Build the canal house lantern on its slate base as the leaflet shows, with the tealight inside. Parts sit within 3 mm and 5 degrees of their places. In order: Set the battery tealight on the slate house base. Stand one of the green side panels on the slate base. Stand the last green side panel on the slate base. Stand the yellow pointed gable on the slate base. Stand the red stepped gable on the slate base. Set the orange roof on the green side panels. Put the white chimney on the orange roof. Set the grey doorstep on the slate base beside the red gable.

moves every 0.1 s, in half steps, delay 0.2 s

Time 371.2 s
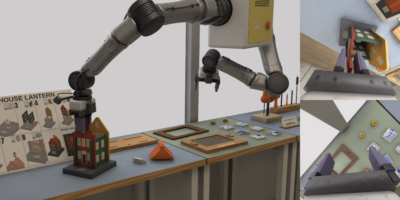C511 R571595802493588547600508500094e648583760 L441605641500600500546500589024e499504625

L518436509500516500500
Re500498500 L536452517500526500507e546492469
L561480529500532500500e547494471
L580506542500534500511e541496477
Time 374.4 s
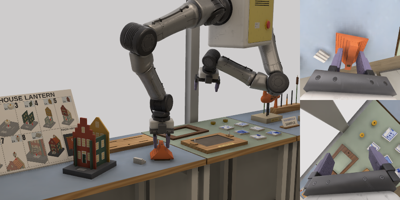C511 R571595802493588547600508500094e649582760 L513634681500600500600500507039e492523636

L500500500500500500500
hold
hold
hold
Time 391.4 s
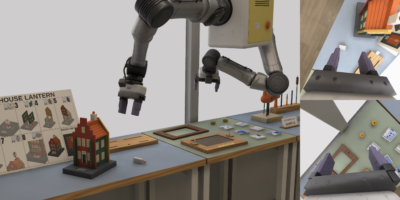C511 R571595802493588547600508500094e648583760 L483597664481594471417500555052e506497619

L528520507
L510506503
hold
hold
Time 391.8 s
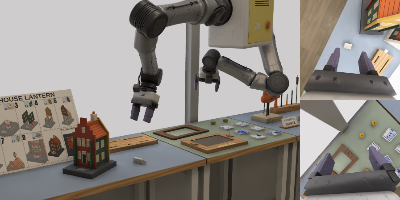C511 R571595802493588547600508500094e648583760 L492603667476591465418500557052e501506623

hold
R500508500 L498508501
R500522500e502518499 L498522501e498520501
R500536500e500536500 L500536500e500536500
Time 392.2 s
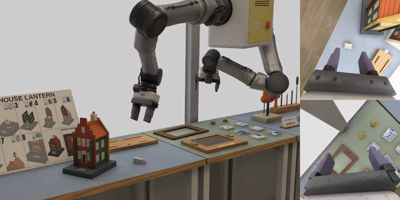C511 R571595802493588547600508500094e648583760 L492603667476591465418500557052e501506623

R501546502e500544500 L500546500e498546501
R500550500e504540501 L502550499e497548503
R500546500e504540501 L500546500e497544503
R500540500e500540500 L500540500e500540500
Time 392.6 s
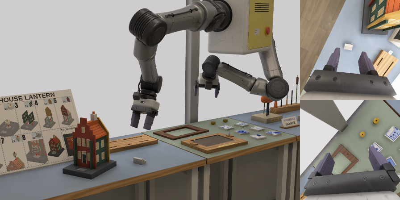C511 R571604802493588547600508500094e649589760 L492612667476591465418500557052e501512624

R500538500e500540500 L498538501e502538499
R500538500e500540500 L499538498e502538499
R500538500e500540500 L500538500e500538500
R500540500e500540500 L500540500e500540500
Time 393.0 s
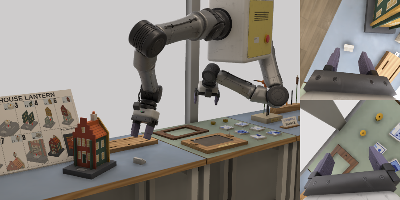C511 R571613802493588547600508500094e649597760 L492622667476591466418500557052e500522624

R500540500e500540500 L500540500e500540500
R500536500e497540499 L500536500e501538497
R500524500e493540498 L500524500e504530494
R500510500e496524499
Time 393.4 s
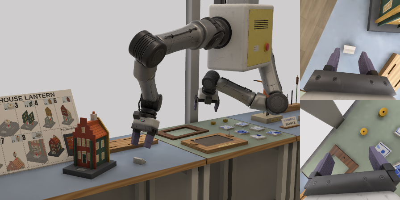C511 R571622802493588547600508500094e649606761 L492630667476591465418500557052e500531624

hold
hold
hold
hold
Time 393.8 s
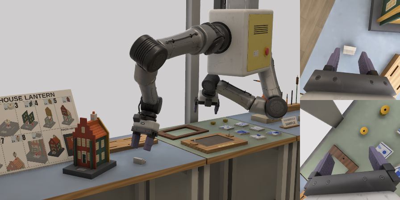C511 R571624802493588547600508500094e649612760 L492632667476591465418500557052e501534623

L500516500
L500528500
L500538500
L499540498
L500536500
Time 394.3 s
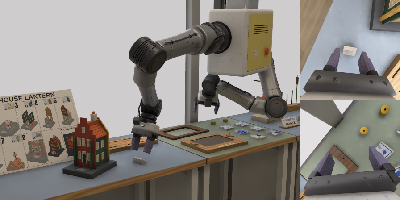C511 R571624802493588547600508500094e649611760 L492634667476591466418500557052e500536624

L500526500
L500514500
hold
hold
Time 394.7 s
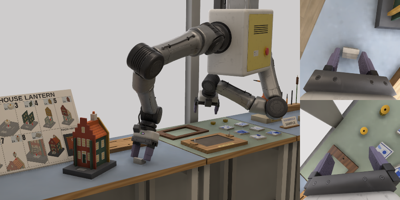C511 R571624802493588547600508500094e649611760 L492643667476591465418500557052e498541627

L500500500500502500460
L500500500500502500460
L500500500500500500460
L500500500
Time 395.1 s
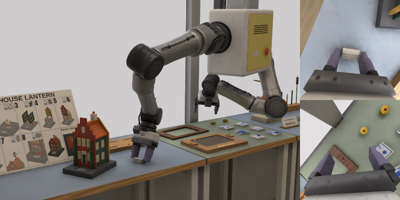C511 R571624802493588547600508500094e649611760 L492643667476591466418500558052e498542627

L500500500500500500460
L500500500500500500460
hold
hold
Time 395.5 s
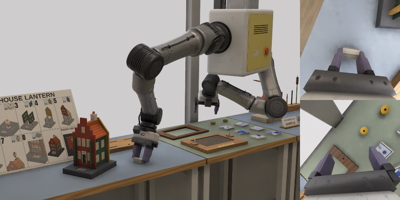C511 R571624802493588547600508500094e649611760 L492643667476591466418500558040e498542627

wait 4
L499480498499504498500
L498462494500512494500
L491454482500524487500
L486458471500538481500
L482464462503546478500
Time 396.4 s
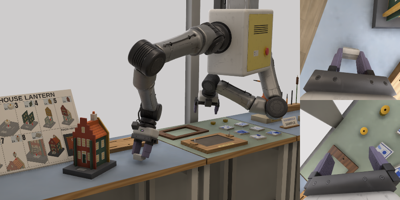C511 R571624802493588547600508500094e649611760 L492639666476591466421502561039e500538625

L480468456503550478500
L476472451503552478500
L474476452503554480500e539448478
L474480452506554481500
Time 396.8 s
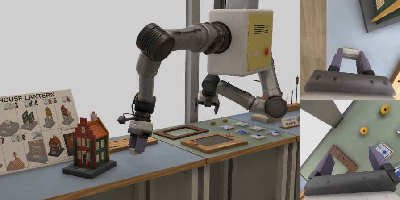C511 R571624802493588547600508500094e649611760 L488631659481595474445511583039e507524619

L474482452506554481500
L473482448505556483500
L471484449507556485500
L470486451508556487500
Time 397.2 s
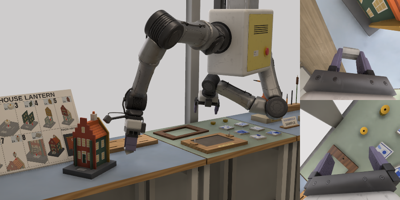C511 R571624802493588547600508500094e649611760 L483626648487598485484513598039e514514615

L469488454509556488500
L468490456509554488500
L466492459509552490500
L465494461510552492500
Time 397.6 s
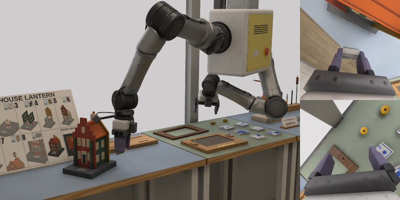C511 R571624802493588547600508500094e649611760 L475623636494600496531506595039e515507616

L463496462511554494500
L460498465513554495500
L457498468513556495500
L455502474514556497500
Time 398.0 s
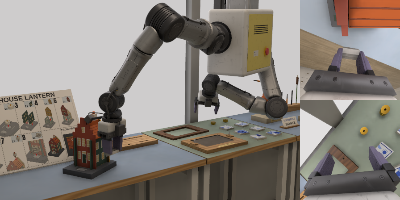C511 R571624802493588547600508500094e649611760 L467622627500600505565496576039e515508616

L452504479516556498500
L448508484517556500500
L445510490518556502500
L446514498518556502500
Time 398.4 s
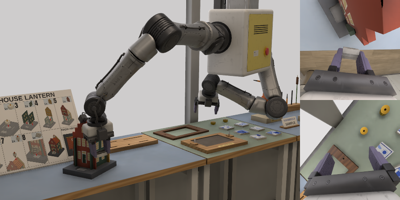C511 R571624802493588547600508500094e649611760 L457622622506598516590487542039e512517616

L446518504517554505500
L445522513519554506500
L447524519520554508500
L456528526520552510500
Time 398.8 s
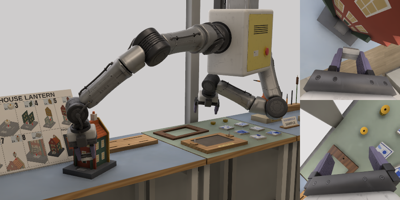C511 R571624802493588547600508500094e649611760 L446625621512596525599486506039e504529621

L467532533520548510500
R500500500 L483532536518538509500
L497528535513528506500
L504518522506516504500
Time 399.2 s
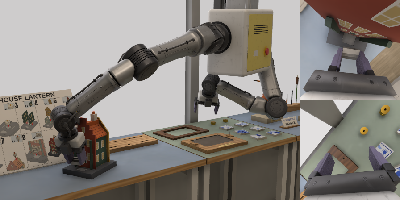C511 R571624802493588547600508500094e649611760 L436631628518592535593496463039e494543631

L503506508503506501500
L500500500
L498500501500500500500
hold
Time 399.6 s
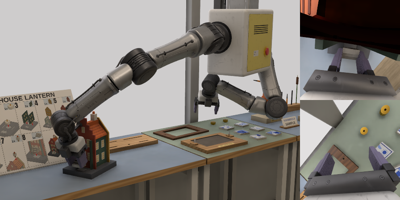C511 R571624802493588547600508500094e649611760 L437635632520591538589500453039e492546634

L504504505502500499500
L507510514506500498500
L509512518509500495500
L508510516509500495500
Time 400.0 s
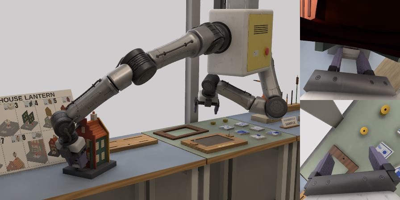C511 R571624802493588547600508500094e649611760 L437635633520590538588500453039e492547634

L505508509507500495500
L503508503
L501508502504500499500
L500506500502500499500
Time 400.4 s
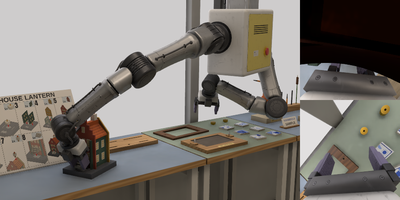C511 R571624802493588547600508500094e649611760 L438637636523587543589500454039e492550636

L500506500
L499506498
L499504498496500501500e509500495
L500504500491500505500e512492481
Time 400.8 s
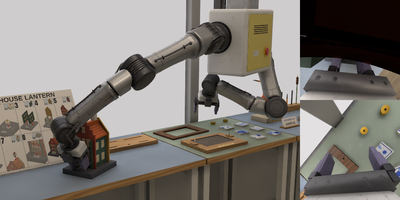C511 R571624802493588547600508500094e649611760 L438639635523587544589500453039e491552637

L501504502489500506500
L501504502491500505500
L501502504495500504500
hold
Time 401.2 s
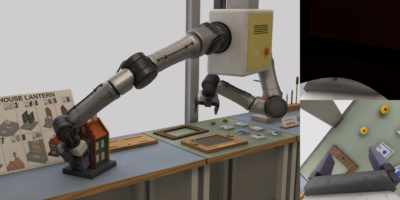C511 R571624802493588547600508500094e649611760 L438639635521590539588500453039e493550634

L501502502
L501502502500500500500
L501502502500500500510
L501502502500500500504
hold
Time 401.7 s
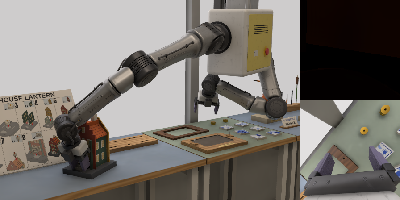C511 R571624802493588547600508500094e649611760 L439639635520591538588500453039e493549633

hold
hold
hold
hold
hold
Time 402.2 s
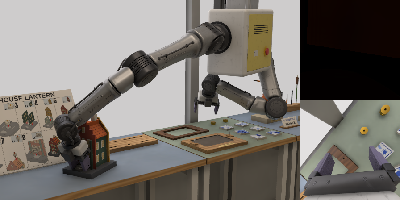C511 R571624802493588547600508500094e649611760 L439639635520591538588500453044e493549633

L495488491
L490472482500500500510
L484456474
L482448468500500500527
L481440464
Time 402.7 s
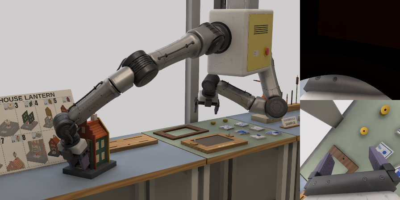C511 R571624802493588547600508500094e649612760 L438637634520591538588500453043e493548633

L481434464
L486438471
L490450478
L495474487
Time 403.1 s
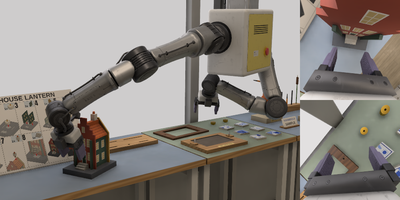C511 R571624802493588547600508500094e649611760 L434624626520591537588500453069e493544632

L499492496
hold
hold
hold
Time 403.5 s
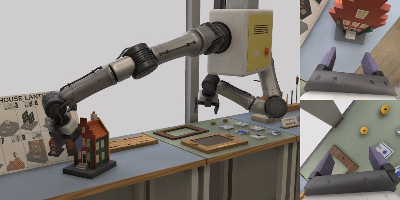C511 R571624802493588547600508500094e649611760 L432617623520591537588500453070e493541631

hold
hold
hold
hold
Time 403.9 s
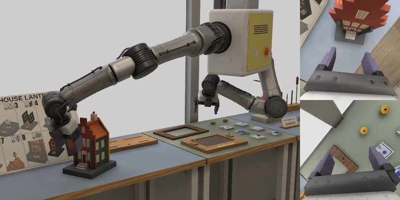C511 R571624802493588547600508500094e649611760 L432617623520591537588500453070e493541631

hold
hold
hold
hold
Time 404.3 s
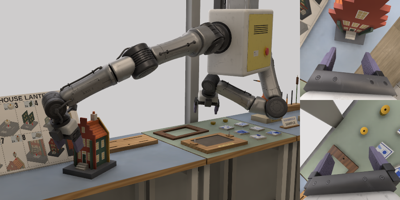C511 R571624802493588547600508500094e649611760 L432617623520591537588500453070e493541631

done
